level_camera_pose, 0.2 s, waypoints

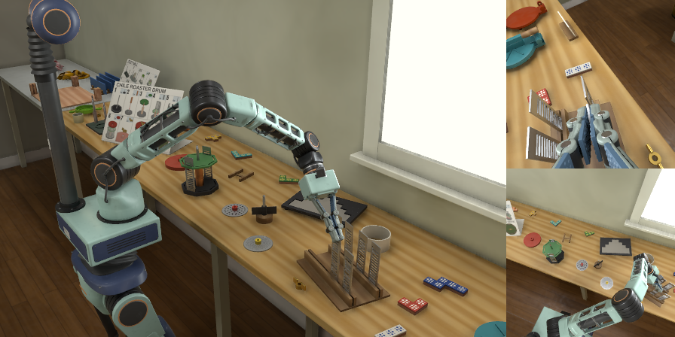R 214 776 1241, 27 71 -66, -92 0 -38, 2. Base. Camera 1809, -1 42 91, 100 2 0
R553694560527571434408500462002 B500500500

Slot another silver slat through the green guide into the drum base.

R553684561528571435408500460000
